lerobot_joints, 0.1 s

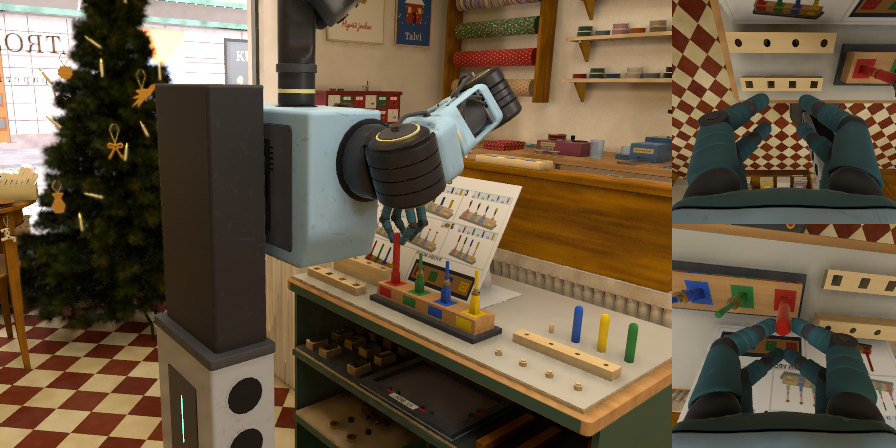R joints 111 -10 -113 75 -62 72 160, 417 117 157, 0 0 -100, -11 99 0, 10, tips 18 -13 130, 19 13 131, -19 6 128, -19 -7 128. L joints 117 77 -111 129 -82 90 -39, 371 282 195, 0 -1 -100, 0 -100 1, 30, tips 18 23 131, 19 -23 131, -19 -23 131, -19 23 131. Torso joints 690. Base. Camera -482 -801 481, 59 77 -23, 79 -61 1
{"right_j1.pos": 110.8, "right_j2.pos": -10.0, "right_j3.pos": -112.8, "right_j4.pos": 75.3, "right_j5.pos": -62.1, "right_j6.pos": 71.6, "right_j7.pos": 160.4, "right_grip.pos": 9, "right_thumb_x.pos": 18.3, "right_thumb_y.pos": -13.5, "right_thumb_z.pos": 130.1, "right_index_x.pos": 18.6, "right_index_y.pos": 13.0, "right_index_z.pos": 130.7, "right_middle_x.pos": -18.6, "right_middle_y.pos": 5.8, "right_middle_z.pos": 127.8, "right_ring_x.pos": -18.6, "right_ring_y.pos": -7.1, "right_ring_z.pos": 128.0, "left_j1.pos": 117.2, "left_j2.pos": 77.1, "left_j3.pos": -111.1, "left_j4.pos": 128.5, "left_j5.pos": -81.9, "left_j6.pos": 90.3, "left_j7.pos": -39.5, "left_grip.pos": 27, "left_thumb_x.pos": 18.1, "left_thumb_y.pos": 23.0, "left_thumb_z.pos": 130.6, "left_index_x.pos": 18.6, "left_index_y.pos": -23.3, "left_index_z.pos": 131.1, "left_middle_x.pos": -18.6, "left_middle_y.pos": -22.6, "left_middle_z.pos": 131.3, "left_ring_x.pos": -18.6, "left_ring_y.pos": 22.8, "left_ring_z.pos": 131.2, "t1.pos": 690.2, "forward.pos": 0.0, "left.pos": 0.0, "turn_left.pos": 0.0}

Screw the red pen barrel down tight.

{"right_j1.pos": 110.9, "right_j2.pos": -10.0, "right_j3.pos": -112.8, "right_j4.pos": 75.5, "right_j5.pos": -62.1, "right_j6.pos": 71.7, "right_j7.pos": 160.5, "right_grip.pos": 0, "right_thumb_x.pos": 18.3, "right_thumb_y.pos": -9.5, "right_thumb_z.pos": 129.1, "right_index_x.pos": 18.6, "right_index_y.pos": 5.0, "right_index_z.pos": 127.7, "right_middle_x.pos": -18.6, "right_middle_y.pos": 6.3, "right_middle_z.pos": 127.8, "right_ring_x.pos": -18.6, "right_ring_y.pos": -7.1, "right_ring_z.pos": 128.0, "left_j1.pos": 117.2, "left_j2.pos": 77.1, "left_j3.pos": -111.1, "left_j4.pos": 128.5, "left_j5.pos": -81.9, "left_j6.pos": 90.3, "left_j7.pos": -39.4, "left_grip.pos": 27, "left_thumb_x.pos": 18.1, "left_thumb_y.pos": 23.8, "left_thumb_z.pos": 130.5, "left_index_x.pos": 18.6, "left_index_y.pos": -23.3, "left_index_z.pos": 131.2, "left_middle_x.pos": -18.6, "left_middle_y.pos": -22.4, "left_middle_z.pos": 131.2, "left_ring_x.pos": -18.6, "left_ring_y.pos": 23.1, "left_ring_z.pos": 131.2, "t1.pos": 690.2, "forward.pos": 0.0, "left.pos": 0.0, "turn_left.pos": 0.0}
